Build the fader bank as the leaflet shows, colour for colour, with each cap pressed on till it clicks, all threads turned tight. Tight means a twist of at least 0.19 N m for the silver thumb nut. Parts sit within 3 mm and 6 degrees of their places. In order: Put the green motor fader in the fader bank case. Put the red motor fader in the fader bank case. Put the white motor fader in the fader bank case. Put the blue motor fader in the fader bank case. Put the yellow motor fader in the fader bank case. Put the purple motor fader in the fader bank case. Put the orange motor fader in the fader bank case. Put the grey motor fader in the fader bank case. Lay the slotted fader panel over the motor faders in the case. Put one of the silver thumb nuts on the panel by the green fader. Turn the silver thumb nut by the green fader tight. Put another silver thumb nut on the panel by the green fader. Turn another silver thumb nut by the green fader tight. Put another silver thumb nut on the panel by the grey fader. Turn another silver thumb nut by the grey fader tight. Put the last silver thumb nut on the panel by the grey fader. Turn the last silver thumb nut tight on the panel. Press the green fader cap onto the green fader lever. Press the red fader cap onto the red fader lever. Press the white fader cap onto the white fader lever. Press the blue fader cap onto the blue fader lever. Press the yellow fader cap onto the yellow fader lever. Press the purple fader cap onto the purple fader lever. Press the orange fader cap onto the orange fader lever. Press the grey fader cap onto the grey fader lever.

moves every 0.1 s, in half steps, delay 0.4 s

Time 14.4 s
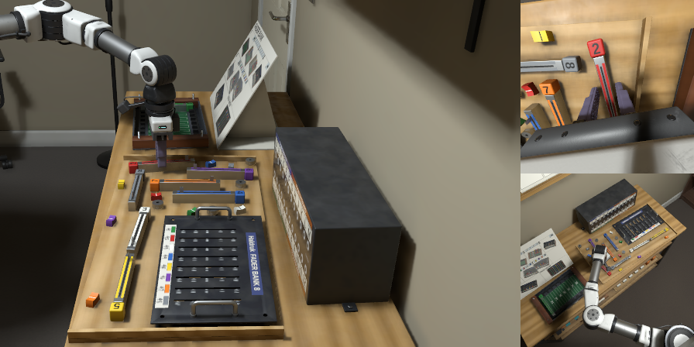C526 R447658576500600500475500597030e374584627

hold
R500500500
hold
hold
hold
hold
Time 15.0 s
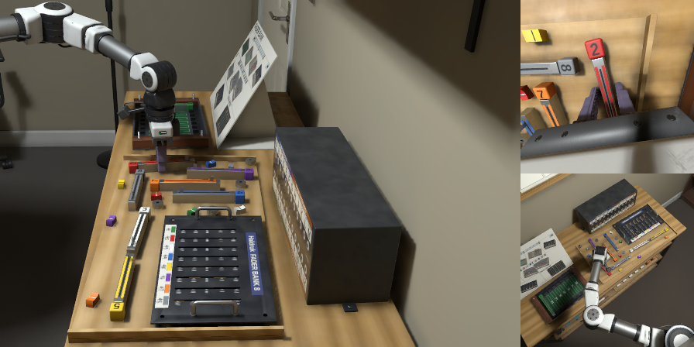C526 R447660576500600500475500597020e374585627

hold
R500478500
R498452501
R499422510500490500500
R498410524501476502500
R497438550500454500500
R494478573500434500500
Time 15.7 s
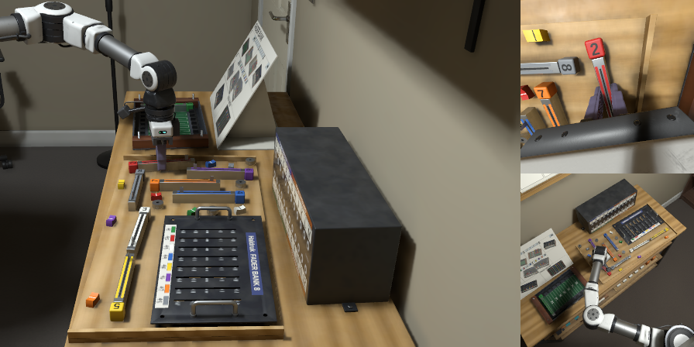C526 R447657576500600500475500597015e373582627

R491498584500426500500
R491498584500424500500
R491498584500424500500
R491500584501424502500
R491502584501424502500
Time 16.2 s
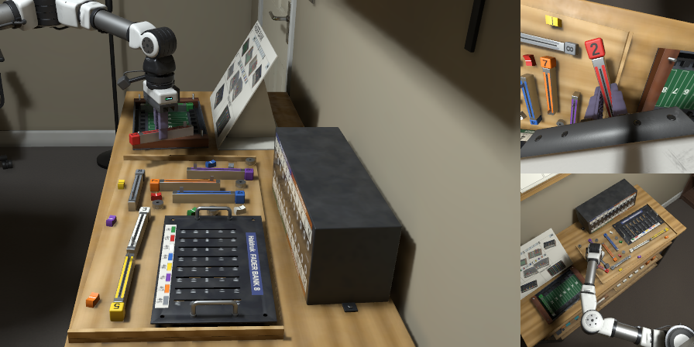C526 R446642589500600500439500579015e366574634

R492500581502424499500
R493498583502424499500
R491498584502426499500
R491500584500426500500
R491500584500424500500
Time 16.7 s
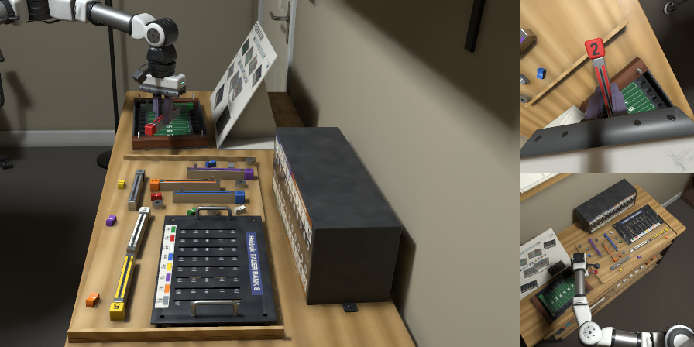C526 R444642612500600500402500518015e357573640

R492500581500424500500
R492500581502424499500
R493500583502424499500
R491498584500424500500
R491498584500424500500
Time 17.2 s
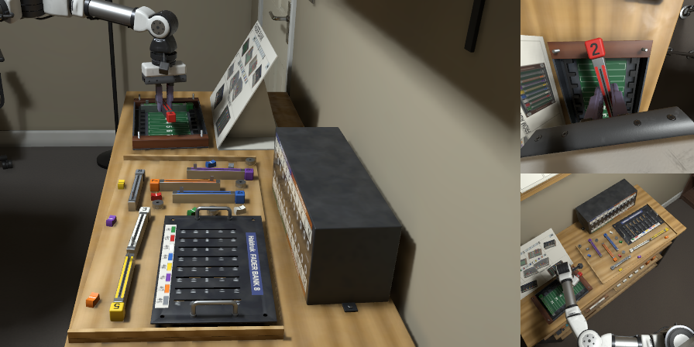C526 R442642635500600500414500449015e352572643

R493500583502424499500
R492500581502426499500
R492504577500430500500
R494524557501448502500
R496544533501470502500
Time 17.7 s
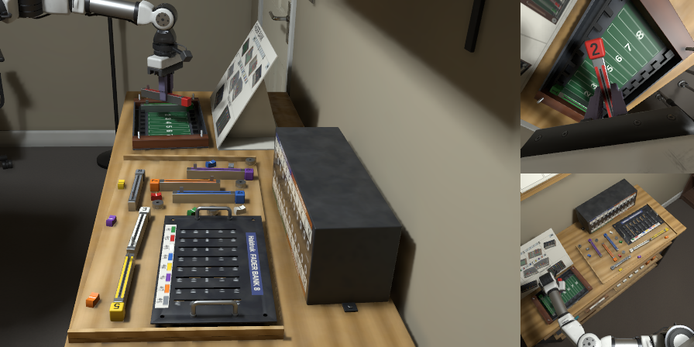C526 R439642657500600500470500405015e350573644

R500550512502488499500
R500544504
R500526500
R500508500500500500500
hold
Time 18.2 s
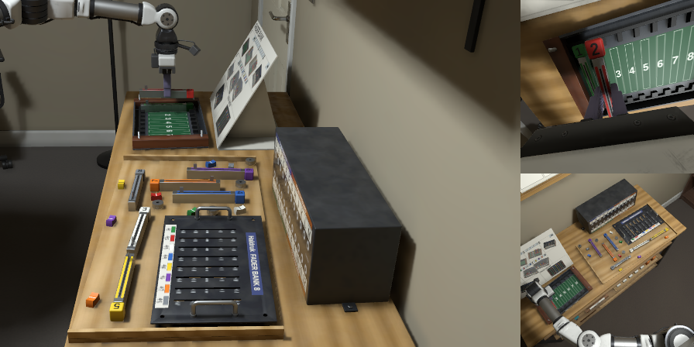C526 R438648673500600500518500402015e353579644

hold
R500510500
R502520499
R502524499
R500520500
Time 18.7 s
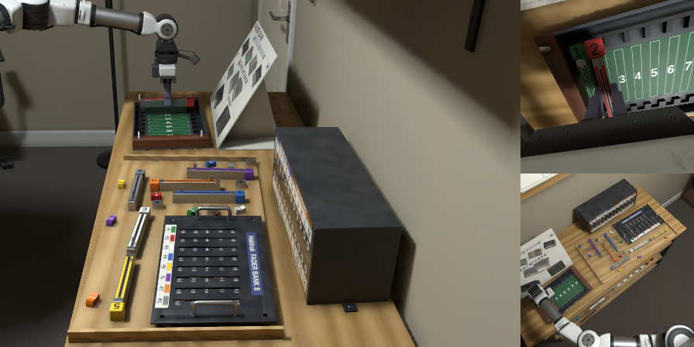C526 R438653673500600500519500402015e353581644

R498520501
R500518500
R502512499
hold
hold
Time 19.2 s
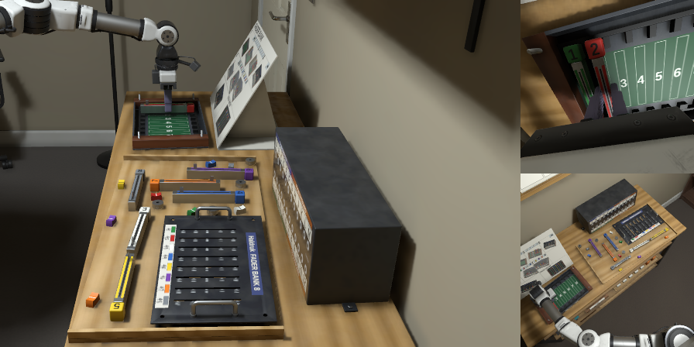C526 R438659673500600500518500402015e354584643

R499502498500500500510
R499502498500500500507
hold
R500502500
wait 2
R500486500
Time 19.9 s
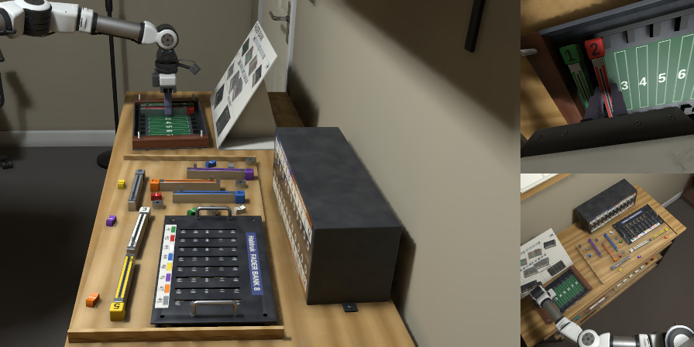C526 R438660673500600500518500402015e354585643

R500464500
R501440490500498500500
R502418471500494500500
R502426441500486500508
R504462405498478501500
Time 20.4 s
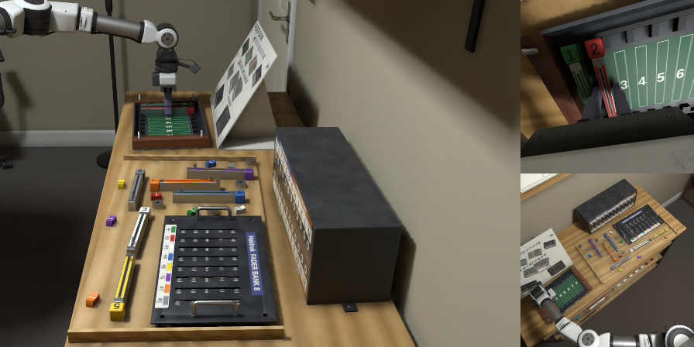C526 R438657673500600500518500402022e353583644

R506490380498472501500
R506500373501470502500
R506500373500470500500
R507500375498472501500
R507500375498470501500
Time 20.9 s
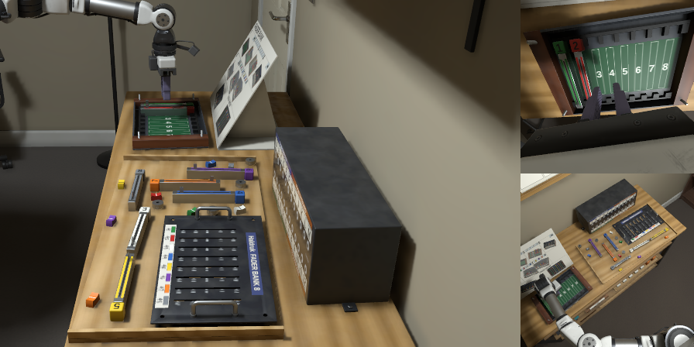C526 R439643653500600500534500406030e349571644

R508502372500470500500
R506500373500470500500
R507500375500470500500
R507500375498472501500
R507500375498472501500
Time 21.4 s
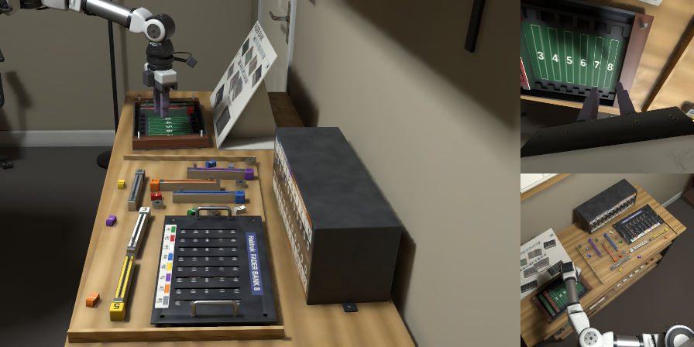C526 R441644618500600501558500419030e355565639

R507500375499470498500
R506500376499470498500
R506500376500470500500
R507500375500470500500
R506500373500472500500
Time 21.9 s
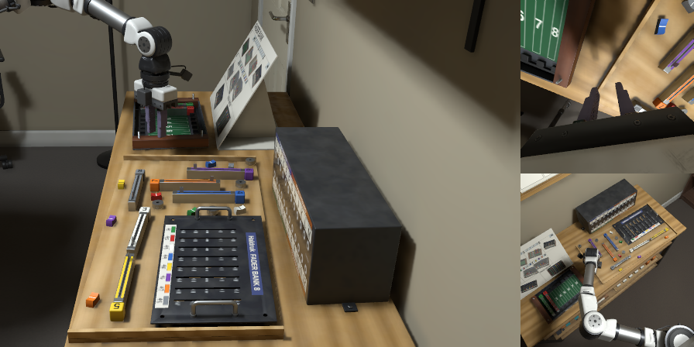C526 R443643584500600500578500438030e367561628

R507500375500472500500
R507500375500470500500
R507500375500470500500
R506500373499472498500e540512414
R506500373499472498500e535516410
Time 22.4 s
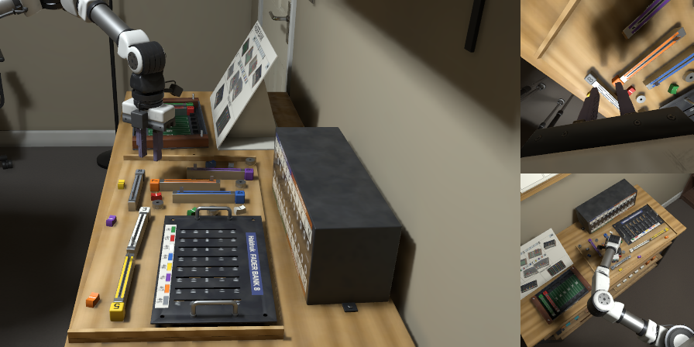C526 R445644549500600500592500462030e382560609

R507500378500472500500
R506500380500472500500
R504508405499478498500
R502522445499486498500
R502524480
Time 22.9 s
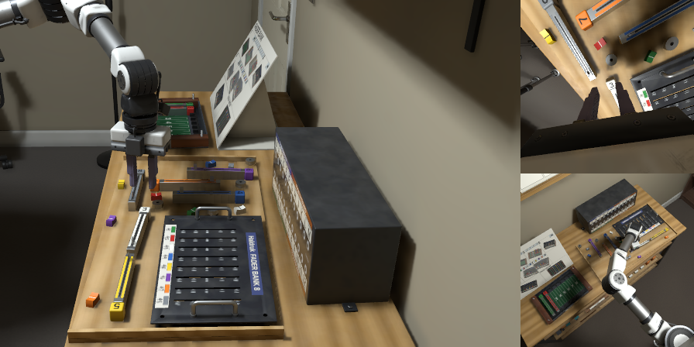C526 R446644515500600500599500489030e393563584

R501512495
hold
R500500500
hold
R501510502
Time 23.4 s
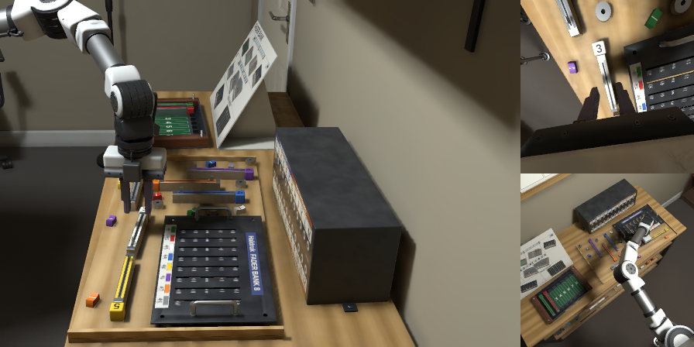C526 R447647501500600500600500500030e395567572

R500526500
R501536497
R501540497
R500538500
R500536500
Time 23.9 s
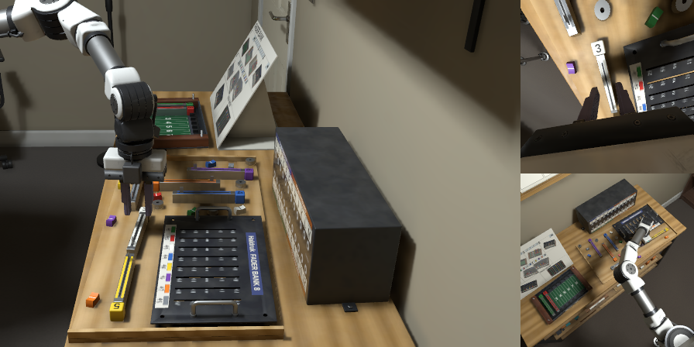C526 R447650501500600500600500500030e396568572

R500526500
hold
hold
R500500500500500500470
R500500500
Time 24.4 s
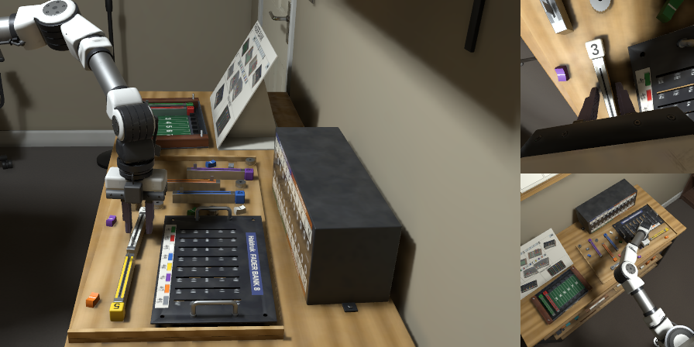C526 R447660500500600500600500500030e397573570

hold
hold
hold
hold
hold
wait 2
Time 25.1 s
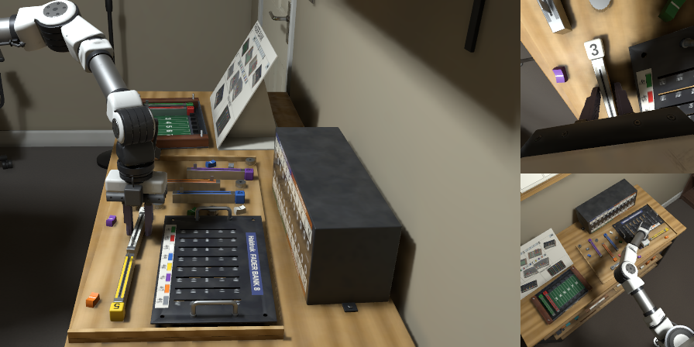C526 R447660500500600500600500500015e397573570

hold
R500478500
R499454503
R499426514500504500500
R499414533500508500500
R498436568500516500500
R495472603501524502500
